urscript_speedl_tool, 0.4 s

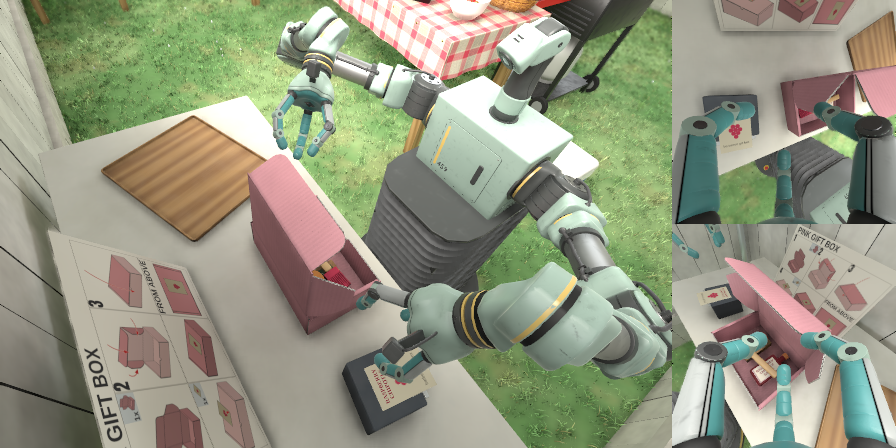R -27 470 514, -17 51 -85, -86 33 38, 44, tips 0 -31 147, 26 15 147, -26 15 147. L 121 493 180, -43 87 25, -72 -50 49, 76, tips 0 46 146, 39 -23 146, -40 -23 146. Base. Camera 1534, 8 81 58, 100 -10 0

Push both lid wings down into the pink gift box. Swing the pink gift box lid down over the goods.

speedl(in_tool([0.049, 0.161, -0.037, -0.25, -0.66, 0.72]), a=5) # right
rq_move(139) # right
set_thumb([0.000, -0.017, 0.000]) # right
set_index([0.015, 0.008, 0.000]) # right
set_middle([-0.015, 0.011, -0.001]) # right
speedl(in_tool([0.050, 0.055, 0.052, -0.02, -0.06, 0.37]), a=5) # left
rq_move(115) # left
set_thumb([0.000, 0.000, 0.000]) # left
set_index([0.000, 0.000, 0.000]) # left
set_middle([-0.001, -0.003, 0.001]) # left
set_base([0.000, 0.000, 0.000])
